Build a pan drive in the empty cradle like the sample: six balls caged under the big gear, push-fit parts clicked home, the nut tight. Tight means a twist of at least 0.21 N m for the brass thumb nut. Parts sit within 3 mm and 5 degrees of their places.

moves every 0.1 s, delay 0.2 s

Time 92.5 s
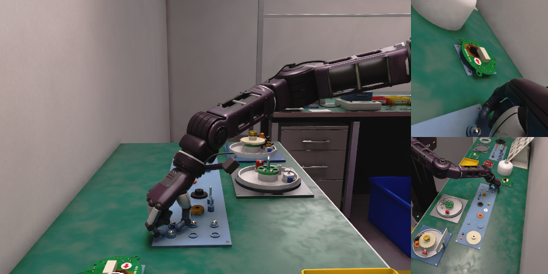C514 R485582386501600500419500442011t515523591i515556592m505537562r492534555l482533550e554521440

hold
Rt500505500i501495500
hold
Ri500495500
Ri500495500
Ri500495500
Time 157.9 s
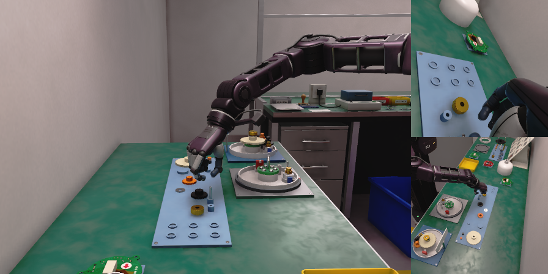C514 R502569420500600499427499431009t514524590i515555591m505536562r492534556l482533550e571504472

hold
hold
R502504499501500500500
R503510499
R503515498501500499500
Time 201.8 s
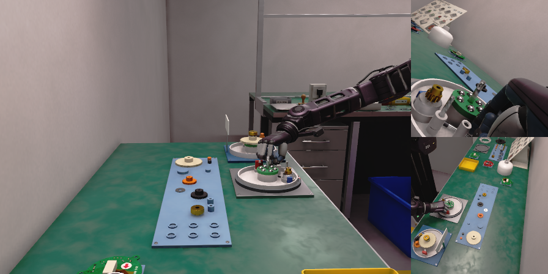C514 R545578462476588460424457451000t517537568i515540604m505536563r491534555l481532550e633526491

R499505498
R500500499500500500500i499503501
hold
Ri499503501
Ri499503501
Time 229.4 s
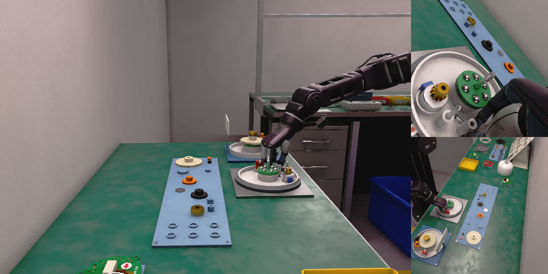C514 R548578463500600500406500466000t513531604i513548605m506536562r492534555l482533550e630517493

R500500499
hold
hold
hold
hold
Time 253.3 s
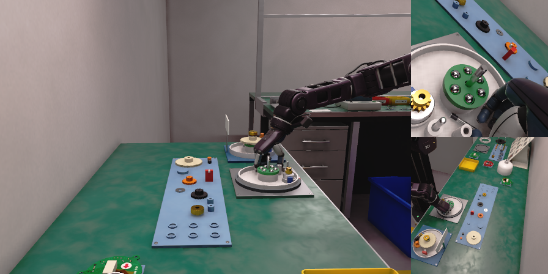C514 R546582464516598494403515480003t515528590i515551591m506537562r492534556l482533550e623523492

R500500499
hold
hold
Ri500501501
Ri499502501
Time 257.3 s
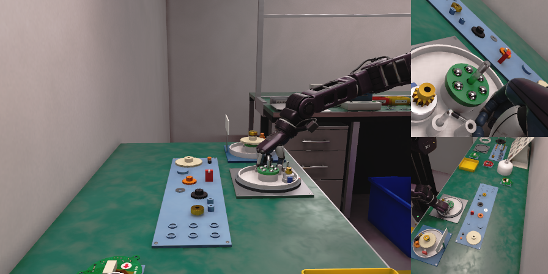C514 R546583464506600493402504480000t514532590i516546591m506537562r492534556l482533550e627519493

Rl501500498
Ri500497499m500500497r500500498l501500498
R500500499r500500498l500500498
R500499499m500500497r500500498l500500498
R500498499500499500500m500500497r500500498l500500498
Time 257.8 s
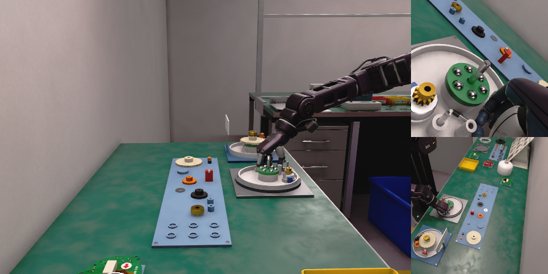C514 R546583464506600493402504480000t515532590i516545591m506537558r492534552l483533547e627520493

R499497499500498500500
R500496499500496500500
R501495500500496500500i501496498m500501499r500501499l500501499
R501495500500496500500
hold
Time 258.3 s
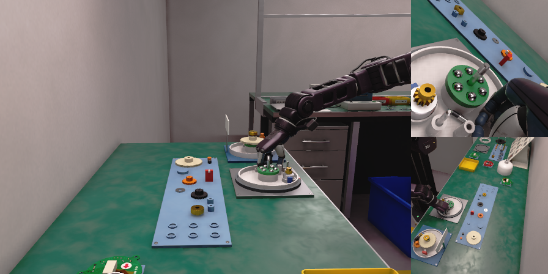C514 R546582464506600493403504477000t515532590i516545591m506537555r492534550l482533545e626519493

hold
Rt500504499r499501499l500501499
hold
R501499499
R501498500
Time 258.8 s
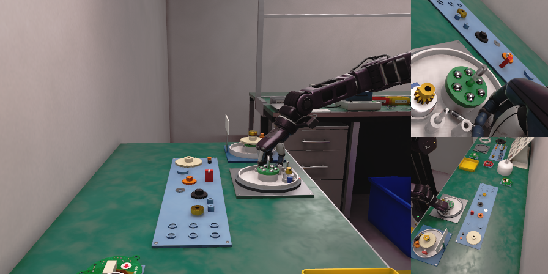C514 R546581464506600493404504474000t515532590i516545592m506538554r492535549l482535544e627518493

R500497502
R499496504
R499495504
R499493503
R499492502
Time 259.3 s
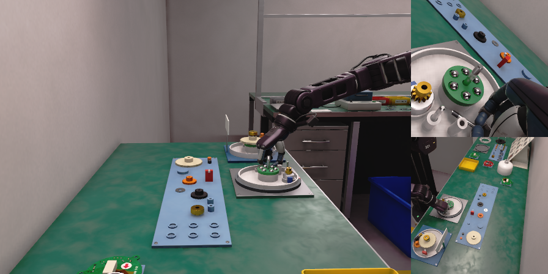C514 R546579466506600493404504474000t515532590i516545592m506538554r491535548l482535543e627517493

R500489500
R500487499
R500483499
R500482499
R500487499
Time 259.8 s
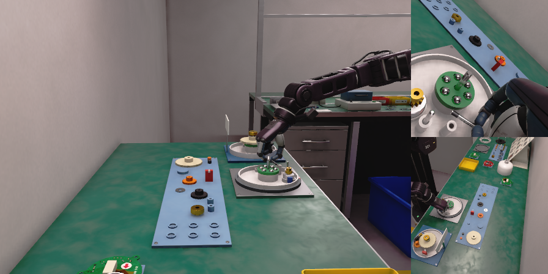C514 R546574466506600493404504474000t515532590i516545592m506538554r491535548l482535543e628515493

R500494499
hold
hold
R495495501502499501500
R488491504505497502500
R478491508509493503500
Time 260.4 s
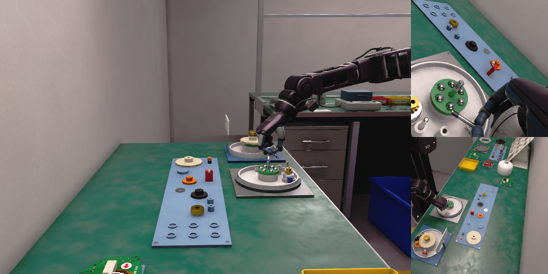C514 R546570467506600493404504474000t515532590i516545592m506538554r491535548l482535543e628513494

R469493512512491504500
R464495514513490505500
R463496514514490506500
R462497514514490507500
R463498515514490507500
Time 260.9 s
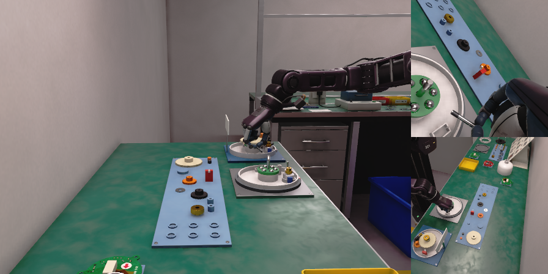C514 R534567472501600508407504464000t515532590i516545592m506538554r491535548l482535543e620522492

R463499515513489508500
R463499516513489509500
R463500516513490509500
R464500516513490509500
R464500515512490510500
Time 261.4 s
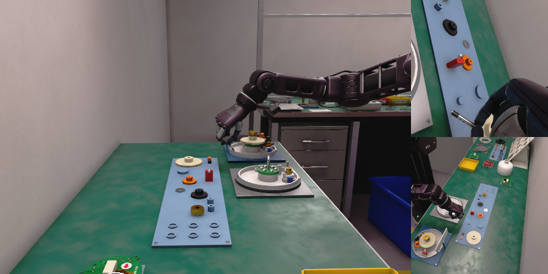C514 R513566482483594531416503446000t515532590i516545592m506538554r491535548l482535543e603530486

R464501516512489510500
R464502516512490511500
R466502515511490511500
R472502512509492509500
R480502509506494507500
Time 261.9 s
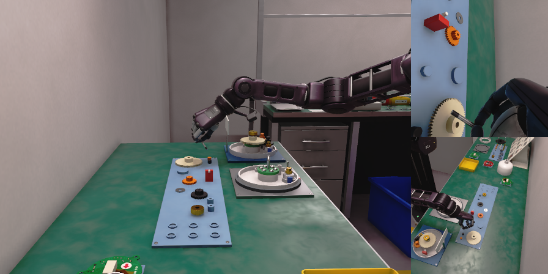C514 R495566490464583543425503433000t515532590i516545592m506538554r491535548l482535543e593532481

R489502505
hold
hold
hold
hold
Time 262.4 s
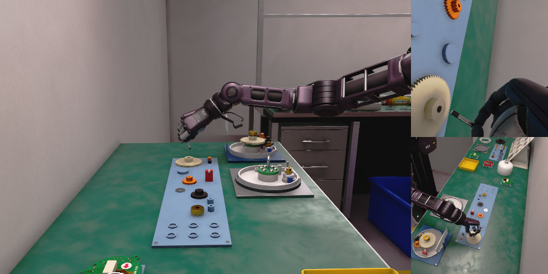C514 R486567494453575546431502427000t515532590i516545592m506538554r491535548l482535543e585533476

hold
R502499499
hold
hold
hold
R500498498504500504500
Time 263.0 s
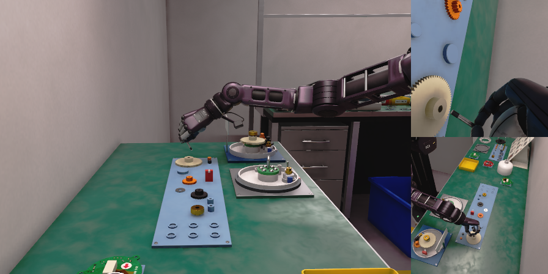C514 R486567494453575547431502427000t515532590i516545592m506538554r491535548l482535543e586533477

R500498497507499507500
R501499496509499508500
R500500496508500508500
R500501496508500509500t500503499i501495497
R500501496508500509500
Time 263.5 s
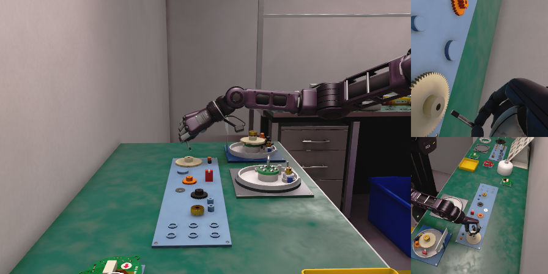C514 R486567494446566553432503427000t515532590i516545592m506538554r491535548l482535543e589535478

R500502496509499508500
R500502496509499508500
R500502496509500508500
R501503496508500509500
R502504496508500509500
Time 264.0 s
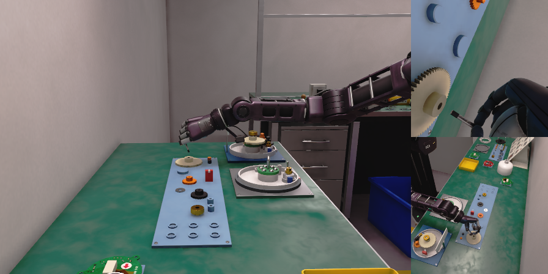C514 R485567493437549561432503427000t515532591i517545592m506538554r491535548l482535543e593540478

R503504496508500508500
R503502497506500505500
hold
hold
hold
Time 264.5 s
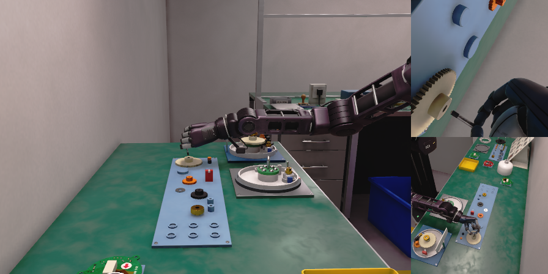C514 R486569492432534566431504427000t515532591i517545592m506538554r491535548l482535543e596547475

R500500499
R500502499
R500503499
R500503499
R501502499
R501502499
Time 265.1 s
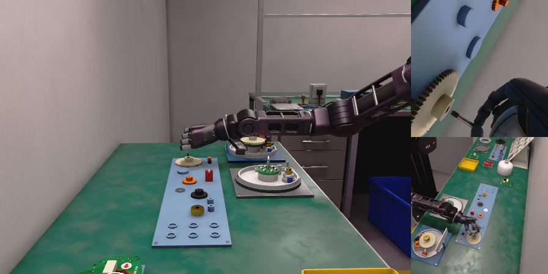C514 R486570492433534566431504427000t515532591i517545592m506538554r491535548l482535543e596547475

R501502499
R501503499
R502503499
R502503498
R501502498
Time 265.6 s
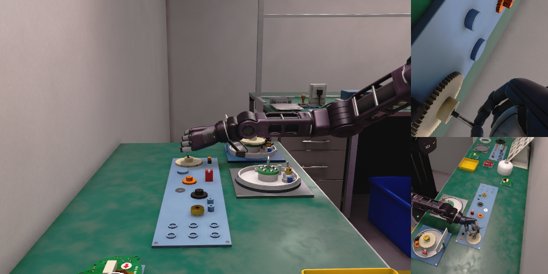C514 R486571492433534566431504427000t515532591i517545592m506538554r491535548l482535543e596547474

R501503498
R501502499
hold
hold
hold
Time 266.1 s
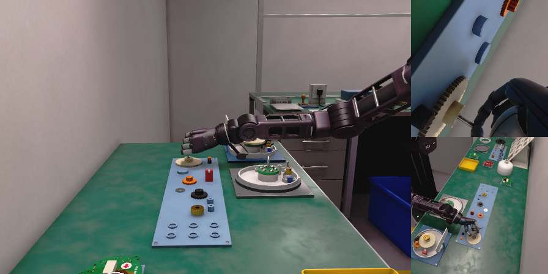C514 R486573492433534566431504427000t515532591i517545592m506538554r491535548l482535543e597548474

Rt500501499i500498498
Rt499500500i500499500
Rt500498500i500502500
Rt500496500i500505500
Rt500491500i499510499m500499502r500500502l500500501
Rt500493500i499508500m500499504r500500503l500498502
Rt500496500i499505500m500499506r500499503l500499502
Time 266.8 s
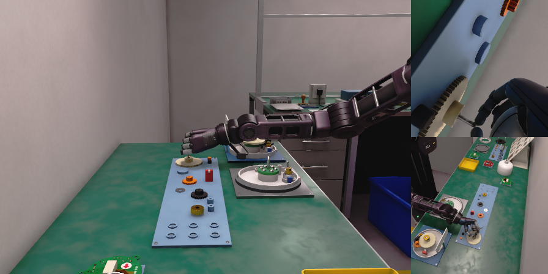C514 R486573492433534566431504427001t515530591i516548592m506538554r491535548l482535543e597548474

Ri499502500r500500503l501498503
Rm500500504
Rr500500502l501499503
Rr500500502
hold
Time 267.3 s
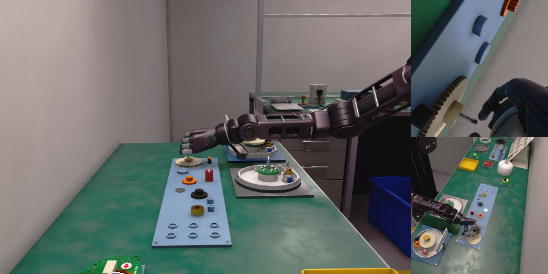C514 R486573492433534566431504427009t515524591i515555591m506536561r491535553l482533547e597548474

Rr500500501l500500501
hold
R501495498r500499501l500500501
R502490498
R503485497
R504484496499501499500
R502487497496505496500
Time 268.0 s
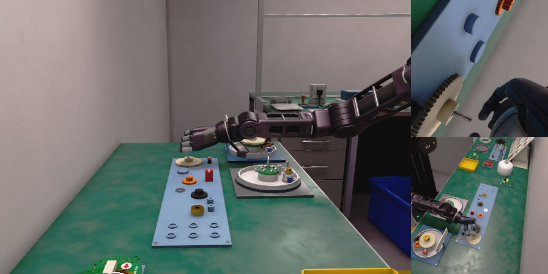C514 R486571491433534566431504427009t515524591i515555591m506536562r491534555l482532550e597548474

R501492499493511493500
R499495499490514492500
R499497499489515492500
R500497499489515493500
R500497499489515493500
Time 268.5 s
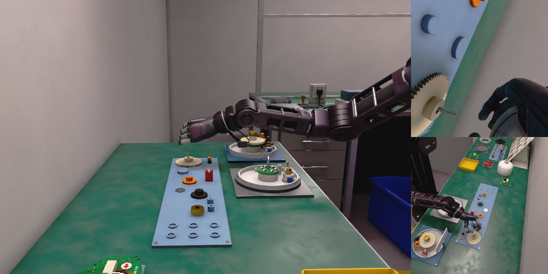C514 R487567491449549570420503440009t515524591i515555591m506536562r491534555l482532550e593550471

R500498499489515493500
R499497500488515494500
R500498500488515495500
R500498500487515496500
R500498499487515496500
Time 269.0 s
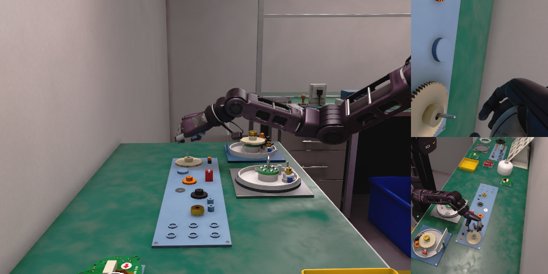C514 R488566491474568569408502462009t515524591i515555591m506536562r491534555l482532550e585549465

R500498500487515496500
R500499499487515497500
R500499500488514498500
R500500499488514499500
R501501499487514500500
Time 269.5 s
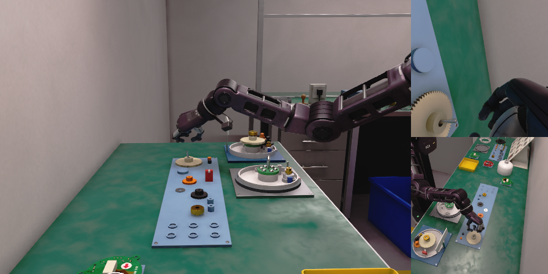C514 R488567491493582557401502484009t515524591i515555591m506536562r491534555l482532550e578546462

R501501500486515500500
R501501500487515501500
R500500500487515502500
R501501500487515502500
R501502500487514503500
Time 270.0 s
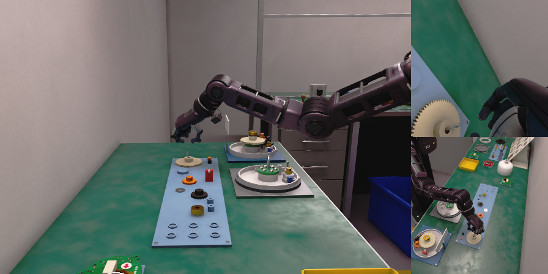C514 R489568491504593536400501509009t515524591i515555591m506536562r491534555l482532550e573543459

R501502499488514503500
R501503500488515504500
R501502500488515505500
R501503499488515506500
R501503499489513505500
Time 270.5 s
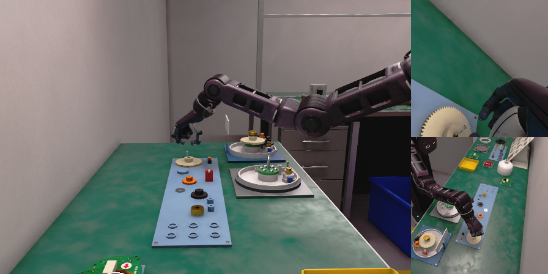C514 R489570490505599513406500535009t515524591i515555591m506536562r491534555l482532550e570541457

R501502499493508503500
hold
R501499499500501501500
hold
R501499499500500500500
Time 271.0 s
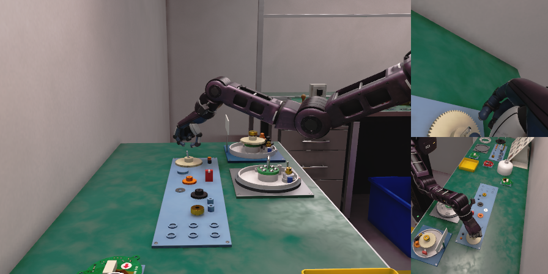C514 R489571490500600500413500548009t515524591i515555591m506536562r491534555l482532550e570542456

R500500499502500498500
R499503499506500496500
R498505499510500495500
R498506499511500495500
R499506499508500496500
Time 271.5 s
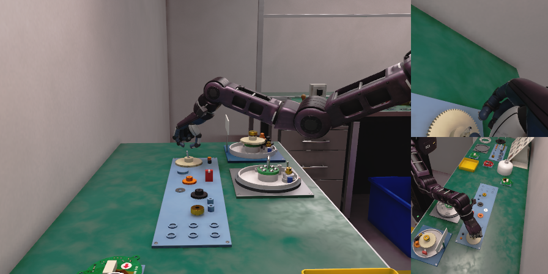C514 R488572490503600505413501549009t515524591i515555591m506536562r491534555l482532550e570542455

R499508499504500498500
R500507499
R501504499
hold
hold
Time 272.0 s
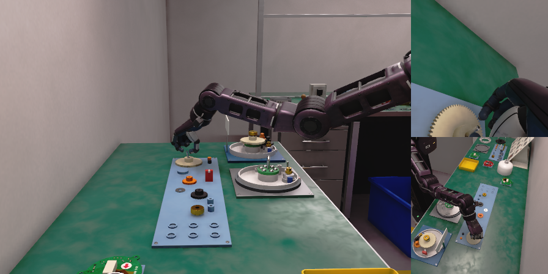C514 R488576491508599514413500549009t515524591i515555591m506536562r491534555l482532550e568542454

hold
R501500498
R501501498501500500500
R501501498
hold
hold
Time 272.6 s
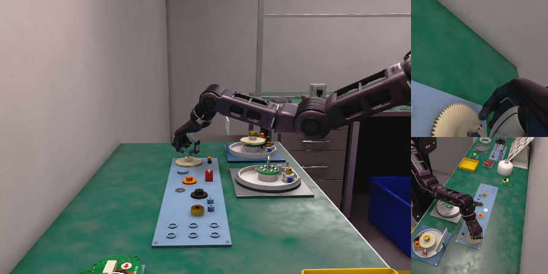C514 R488576490508599515413500549009t515524591i515555591m506536562r491534555l482532550e569542453

Rt500505500i500496500
hold
Ri500495500
Ri501495500
Ri501495500
Rt500501500i501495500
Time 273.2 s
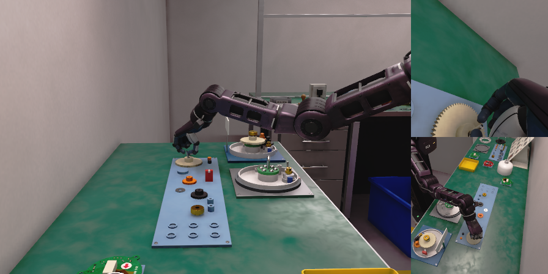C514 R488577490508599515413500549002t515529591i515551591m506536562r491534555l482532550e569543453

Rt500503500i500495500
Rt500504500i500496500
Rt500499500i499500500
Rt500502498i500498498
Rt501503497i501496497m500500497r500500497l501500498
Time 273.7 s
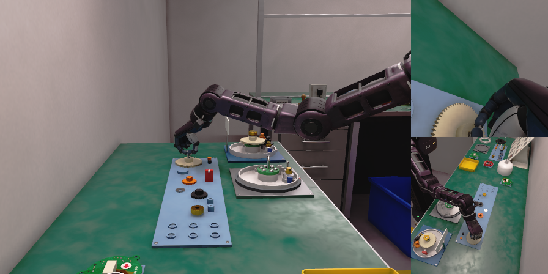C514 R488577490508599515413500549000t514531591i516545592m506536562r491534555l482532550e569543453

hold
Rt501504499
Rt500504499m500500497r500500498l501500498
Rr500500498
Rm500500497r500500498l500500498
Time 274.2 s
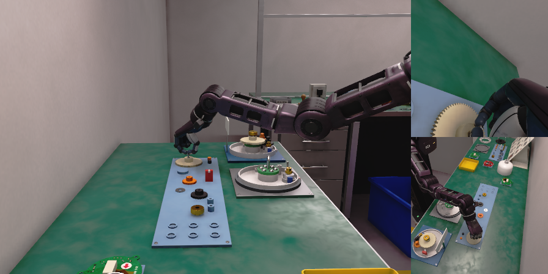C514 R488577490508599515413500549000t515531590i516544591m506537559r491534553l483532548e569543453

Rm500500497r500500498
R502498498
R502496498
R501493498m500501499r500501498l500501499
R500490497
